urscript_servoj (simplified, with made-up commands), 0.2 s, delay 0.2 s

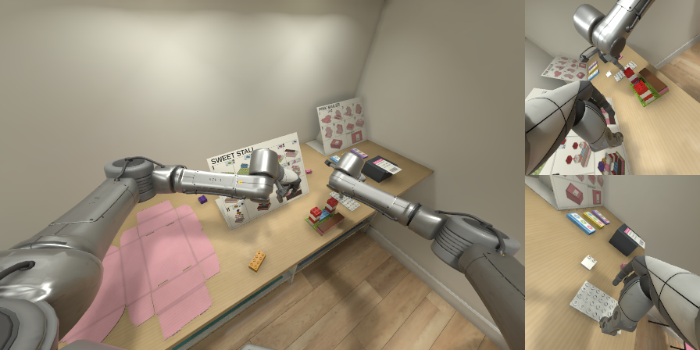R joints 56 38 -63 78 31 -87 98, 777 -274 56, 0 0 -100, 69 -73 0, 45, tips 12 9 133, 16 94 134, 7 47 80, -11 43 72. L joints 66 41 -74 116 42 -64 48, 617 -1 141, 7 6 -100, -71 70 -1, 21, tips 14 -25 134, 17 -77 136, 7 -47 80, -11 -43 71. Torso joints 714. Base. Head 9 40. Camera 141 13 642, 76 12 -64, 16 -99 0
right: servoj([0.9824, 0.6554, -1.0914, 1.3534, 0.5363, -1.5112, 1.7061])
right: rq_move(144)
right: set_thumb([0.012, 0.009, 0.133])
right: set_index([0.016, 0.094, 0.134])
right: set_middle([0.007, 0.047, 0.080])
right: set_ring([-0.011, 0.043, 0.072])
left: servoj([1.1465, 0.7202, -1.2849, 2.0198, 0.7302, -1.1093, 0.8430])
left: rq_move(203)
left: set_thumb([0.014, -0.025, 0.134])
left: set_index([0.017, -0.077, 0.136])
left: set_middle([0.007, -0.047, 0.080])
left: set_ring([-0.011, -0.043, 0.071])
set_torso([0.714])
set_base([0.000, 0.000, 0.0000])
set_head([0.1628, 0.6942])

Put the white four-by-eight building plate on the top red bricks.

right: servoj([0.9525, 0.6254, -1.1064, 1.3008, 0.4991, -1.4564, 1.7206])
right: rq_move(143)
left: rq_move(204)
left: set_thumb([0.015, -0.024, 0.134])
left: set_index([0.016, -0.077, 0.136])
set_base([0.000, 0.000, -0.0003])
